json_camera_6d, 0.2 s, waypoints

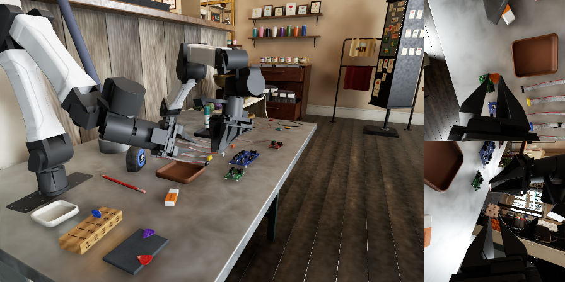R -49 11 633, 89 22 39, 21 -98 7, 16. L 13 21 710, -10 99 2, -65 -8 75, 21. Camera 325, 0 -95 -31
{"right": {"position": [-0.049, 0.011, 0.633], "rotation": [-0.401, -0.016, 0.916, 0.206, -0.976, 0.073], "gripper": 0.016}, "left": {"position": [0.013, 0.021, 0.710], "rotation": [-0.749, -0.063, -0.659, -0.655, -0.080, 0.752], "gripper": 0.021}}

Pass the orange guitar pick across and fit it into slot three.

{"right": {"position": [-0.044, 0.007, 0.636], "rotation": [-0.406, 0.001, 0.914, 0.176, -0.981, 0.080], "gripper": 0.016}, "left": {"position": [0.011, 0.019, 0.698], "rotation": [-0.729, -0.180, -0.661, -0.664, -0.049, 0.746], "gripper": 0.020}}
